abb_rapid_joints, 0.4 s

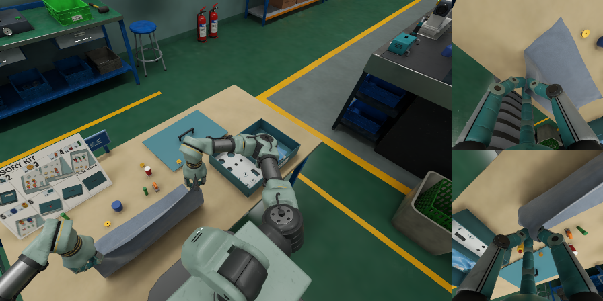R joints 68 47 -64 119 -149 132 173, 435 -226 217, 1 0 -100, 90 44 1, 0, tips 0 -4 148, 9 4 149, -5 5 149. L joints 82 48 -84 119 -132 113 21, 433 215 218, 1 0 -100, 98 -21 1, 1, tips 0 4 148, 8 -7 147, -8 -7 148. Torso joints 455. Base. Camera 6 74 1062, 43 -47 -77, -69 -72 5
T_ROB_R: MoveAbsJ [67.6,46.6,-64.4,118.6,-148.7,132.2,172.8], vmax, fine, tool0;
T_ROB_R: g_MoveTo 0.0;
T_ROB_R: Set_thumb [0.0,-4.2,147.9];
T_ROB_R: Set_index [8.9,4.2,149.0];
T_ROB_R: Set_middle [-5.3,4.6,148.8];
T_ROB_L: MoveAbsJ [82.3,47.8,-84.3,118.9,-132.1,112.7,21.4], vmax, fine, tool0;
T_ROB_L: g_MoveTo 1.3;
T_ROB_L: Set_thumb [0.0,4.5,147.7];
T_ROB_L: Set_index [8.3,-6.8,147.4];
T_ROB_L: Set_middle [-8.0,-7.2,147.7];
Set_torso [454.6];
Set_base [0.0,0.0,0.0];

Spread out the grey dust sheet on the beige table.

T_ROB_R: MoveAbsJ [68.5,45.3,-65.0,114.8,-148.8,131.4,170.8], vmax, fine, tool0;
T_ROB_R: g_MoveTo 8.8;
T_ROB_R: Set_thumb [0.0,10.3,139.8];
T_ROB_R: Set_index [-10.4,-5.9,136.1];
T_ROB_R: Set_middle [12.9,-7.4,136.2];
T_ROB_L: MoveAbsJ [82.8,46.7,-84.7,115.2,-131.8,112.2,19.1], vmax, fine, tool0;
T_ROB_L: g_MoveTo 1.8;
T_ROB_L: Set_thumb [0.0,-9.4,140.0];
T_ROB_L: Set_index [-7.1,3.9,137.2];
T_ROB_L: Set_middle [7.2,4.0,137.6];
Set_base [-13.9,0.0,0.0];
